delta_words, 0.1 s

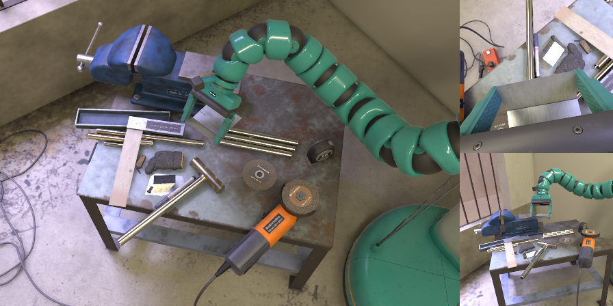R -18 1010 649, -36 82 -45, -77 1 63, 95. Camera 1204, 5 87 50, 100 -5 0

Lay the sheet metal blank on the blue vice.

R left 9 up 6 away 52 cw 3 close 10
